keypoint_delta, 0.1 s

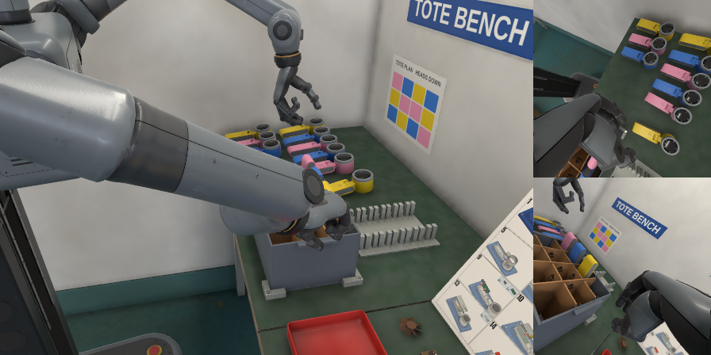R 99 439 552, 27 94 22, 74 -35 58, 18, tips 17 29 123, 25 64 124, 6 64 124, -13 41 66. L 102 376 989, 68 72 -11, 71 -69 -16, 45, tips 17 -16 124, 26 -77 125, 6 -77 124, -13 -40 66. Base. Camera 1403, 0 50 87, 100 1 0

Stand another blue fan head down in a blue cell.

R500500500503499502497502497t500500500i500500500m500500500r500500499 L508535544478525491489504528t500500500i500500500m500500500r500500500 B500500500
